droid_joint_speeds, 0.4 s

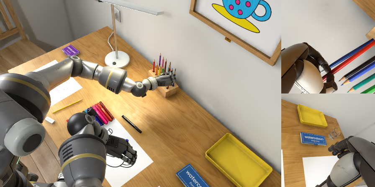R joints 125 10 -92 121 -112 96 -69, 490 88 293, 0 0 -100, 100 0 0, 81, tips 13 -10 103, 18 89 104, 3 90 105, -11 90 102, -24 88 86. L joints 33 65 -29 87 -33 -47 21, 648 608 157, 27 96 -10, -96 27 -3, 0, tips 15 -29 91, 16 -45 92, 5 -38 53, -9 -36 47, -18 -35 43. Torso joints 192. Camera 604 -292 1089, -7 63 -77, 99 12 0

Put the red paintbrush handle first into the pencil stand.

[0.00, 0.00, 0.00, 0.00, 0.00, 0.00, 0.00, 0.00, 0.000, 0.000, 0.000, 0.000, 0.000, 0.000, 0.000, 0.000, 0.000, 0.000, 0.000, 0.000, 0.000, 0.000, 0.000, 0.02, 0.04, -0.01, 0.05, 0.14, -0.02, -0.11, 1.00, 0.000, 0.000, 0.000, 0.000, 0.000, 0.000, 0.000, 0.000, 0.000, 0.000, 0.000, 0.000, 0.000, 0.000, 0.000, 0.000]
